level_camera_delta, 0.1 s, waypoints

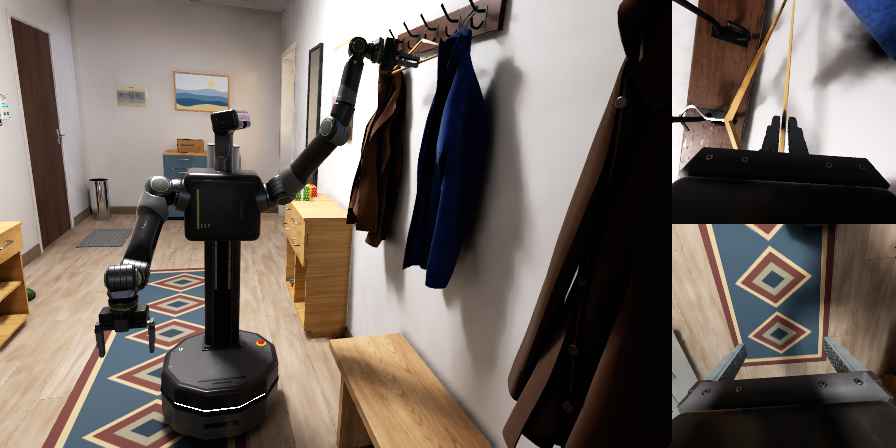R -527 636 953, 0 100 0, 96 1 27, 110. L 269 -203 1504, 99 15 -1, -15 97 -18, 11. Camera 910, 1 26 97, 100 -6 0

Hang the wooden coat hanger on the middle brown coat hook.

R500499500500500500500 L500500499500500500540
